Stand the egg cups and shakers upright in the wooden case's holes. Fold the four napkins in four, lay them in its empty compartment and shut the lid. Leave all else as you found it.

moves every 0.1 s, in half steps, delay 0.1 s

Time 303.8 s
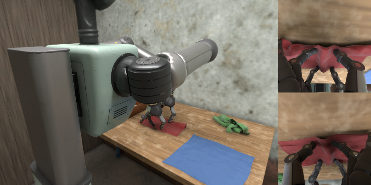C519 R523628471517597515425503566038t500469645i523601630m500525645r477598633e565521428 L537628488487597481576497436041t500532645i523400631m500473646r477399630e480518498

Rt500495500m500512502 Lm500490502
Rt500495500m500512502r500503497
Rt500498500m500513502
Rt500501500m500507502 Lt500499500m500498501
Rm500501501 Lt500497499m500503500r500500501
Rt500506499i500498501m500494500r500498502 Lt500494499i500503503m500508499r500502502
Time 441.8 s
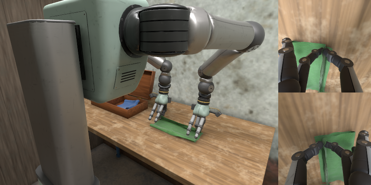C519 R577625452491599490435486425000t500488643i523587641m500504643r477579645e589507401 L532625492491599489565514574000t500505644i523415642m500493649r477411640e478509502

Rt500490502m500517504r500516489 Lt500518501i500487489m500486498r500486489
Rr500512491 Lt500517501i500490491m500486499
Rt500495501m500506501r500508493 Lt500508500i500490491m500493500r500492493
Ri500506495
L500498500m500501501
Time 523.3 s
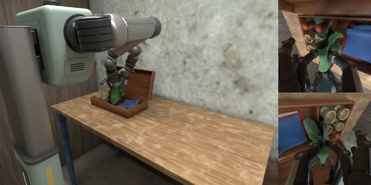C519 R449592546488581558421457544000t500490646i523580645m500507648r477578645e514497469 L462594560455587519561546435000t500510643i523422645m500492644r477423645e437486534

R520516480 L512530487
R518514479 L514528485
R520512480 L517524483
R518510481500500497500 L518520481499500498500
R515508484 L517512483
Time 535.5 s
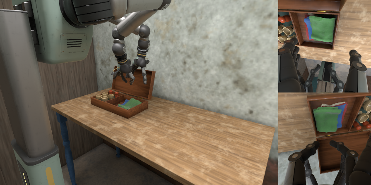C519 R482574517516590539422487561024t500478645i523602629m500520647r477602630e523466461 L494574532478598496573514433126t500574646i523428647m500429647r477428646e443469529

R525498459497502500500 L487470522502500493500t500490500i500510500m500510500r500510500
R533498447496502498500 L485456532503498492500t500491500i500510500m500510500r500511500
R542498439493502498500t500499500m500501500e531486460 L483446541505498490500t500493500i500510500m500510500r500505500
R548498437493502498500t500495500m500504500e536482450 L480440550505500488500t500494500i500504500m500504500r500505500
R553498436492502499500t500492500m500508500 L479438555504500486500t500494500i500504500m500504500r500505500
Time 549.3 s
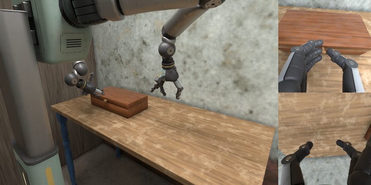C519 R539577458514598516425500566059t500461645i523602629m500537647r477602630e550474384 L434595522553559561575500434013t500516645i523486646m500485646r477486646e384520553

L483486480485500513500t500512500i500488500m500488500r500488500
L483486480485500513500t500512500i500488500m500488500r500488500
L483486480485500513500t500512500i500488500m500488500r500488500
L486488483486500512500t500513500i500488500m500488500r500488500
L489490488491500508500t500513500i500488500m500488500r500488500
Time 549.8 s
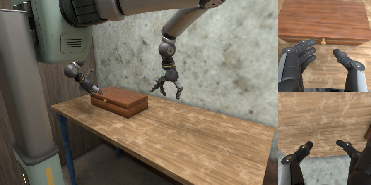C519 R539577458514598516425500566059t500461645i523602629m500537647r477601630e550474384 L430592518544573551575500434047t500533645i523468646m500468647r477468646e371516555

L495492491493500504500t500510500i500490500m500491500r500491500
Lr500494500
hold
Lt500502500
hold
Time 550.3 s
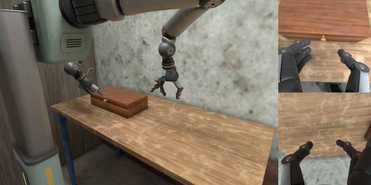C519 R539577458514598516425500566059t500461645i523602629m500537647r477602630e550474384 L429590516542577548575500434068t500544645i523457646m500458647r477457646e364515554

hold
hold
L499500498
L499502498
hold
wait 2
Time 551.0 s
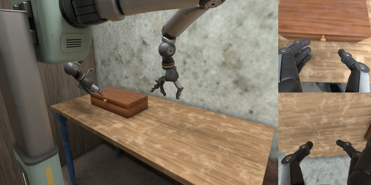C519 R539577458514598516425500566059t500461645i523602629m500537647r477602630e550474384 L429591516542577548575500434069t500544645i523457646m500458647r477457646e364515554

hold
hold
hold
hold
hold
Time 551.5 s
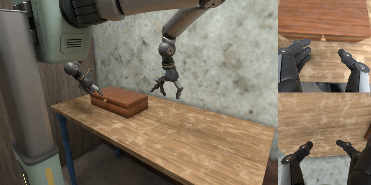C519 R539577458514598516425500566059t500461645i523602629m500537647r477601630e550474384 L429591516542577548575500434069t500544645i523457646m500458647r477457646e364515554

hold
hold
hold
hold
hold
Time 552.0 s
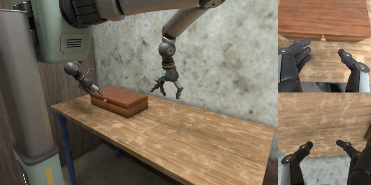C519 R539577458514598516425500566059t500461645i523602629m500537647r477601630e550474384 L429591516542577548575500434069t500544645i523457646m500458647r477457646e364515554

done
